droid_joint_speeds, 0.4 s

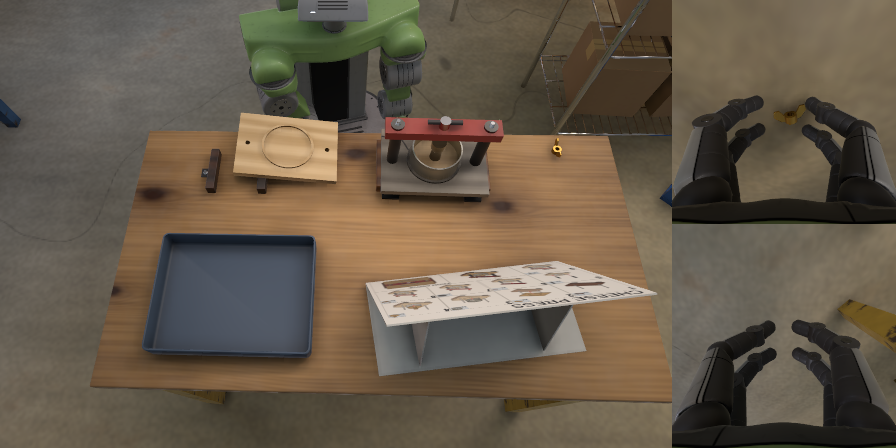R joints 87 -24 85 52 119 150 1, 104 -586 290, 1 0 -100, 86 52 1, 17, tips 18 -17 147, 18 17 147, -18 17 147, -18 -17 147. L joints 0 -2 25 65 152 106 3, 474 172 50, 0 -10 -99, 79 60 -6, 46, tips 18 31 147, 18 -31 147, -18 -31 147, -18 31 146. Torso joints 72. Base. Camera 1070 -230 1790, -41 8 -91, 23 97 -2

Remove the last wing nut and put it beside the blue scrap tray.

[0.00, 0.00, 0.00, 0.00, 0.00, 0.00, 0.00, 0.86, 0.000, 0.000, 0.000, 0.000, 0.000, 0.000, 0.000, 0.000, 0.000, 0.000, 0.000, 0.000, -0.01, 0.05, -0.09, -0.07, 0.08, -0.17, 0.07, 0.64, 0.000, 0.000, 0.000, 0.000, 0.000, 0.000, 0.000, 0.000, 0.000, 0.000, 0.000, 0.000, 0.000, 0.000, 0.000, 0.000]
